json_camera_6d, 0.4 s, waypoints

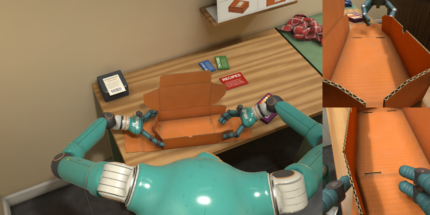R 270 88 1629, -78 43 45, -6 -78 63, 61, tips 0 -40 145, 12 38 146, -12 38 146. L 3 90 1632, 96 15 22, 2 77 -63, 126, tips 0 82 141, 12 -93 135, -12 -89 136. Base. Camera 1364, -2 -64 -77
{"right": {"position": [0.270, 0.088, 1.629], "rotation": [-0.622, -0.461, -0.633, -0.064, -0.776, 0.628], "gripper": 0.061, "thumb": [0.000, -0.040, 0.145], "index": [0.012, 0.038, 0.146], "middle": [-0.012, 0.038, 0.146]}, "left": {"position": [0.003, 0.090, 1.632], "rotation": [0.265, -0.614, -0.744, 0.019, 0.774, -0.632], "gripper": 0.126, "thumb": [0.000, 0.082, 0.141], "index": [0.012, -0.093, 0.135], "middle": [-0.012, -0.089, 0.136]}, "base": [0.000, 0.000, 0.000]}

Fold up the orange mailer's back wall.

{"right": {"position": [0.234, 0.066, 1.648], "rotation": [-0.625, -0.462, -0.629, -0.062, -0.774, 0.630], "gripper": 0.059, "thumb": [0.000, -0.038, 0.145], "index": [0.012, 0.037, 0.146], "middle": [-0.012, 0.038, 0.146]}, "left": {"position": [0.004, 0.091, 1.632], "rotation": [0.265, -0.614, -0.744, 0.014, 0.774, -0.633], "gripper": 0.126, "thumb": [0.000, 0.077, 0.143], "index": [0.012, -0.089, 0.136], "middle": [-0.012, -0.084, 0.139]}, "base": [0.000, 0.000, 0.000]}
